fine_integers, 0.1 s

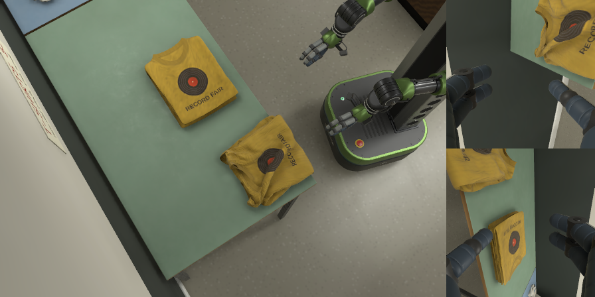R 521 -34 1081, 84 34 -42, 39 15 91, 63, tips 0 -41 145, 12 40 147, -12 40 147. L 522 255 1084, 88 19 -42, -41 -9 -91, 64, tips 0 41 145, 12 -40 146, -12 -39 146. Base. Camera 1033 702 2715, -7 -29 -96, -96 27 -1
52051,-3447,108099,12599,18508,11811,6331,0,-4059,14537,1151,3989,14681,-1152,3976,14676,52159,25531,108372,-16461,13298,-8420,6353,0,4098,14536,1152,-3986,14644,-1151,-3944,14647,0,0,0

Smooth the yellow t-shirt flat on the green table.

52054,-3389,108097,12588,18514,11798,6389,0,-4087,14539,1151,4027,14683,-1151,4013,14678,52166,25593,108349,-16474,13289,-8426,6406,0,4124,14537,1152,-4019,14646,-1151,-3977,14650,2208,-3347,948
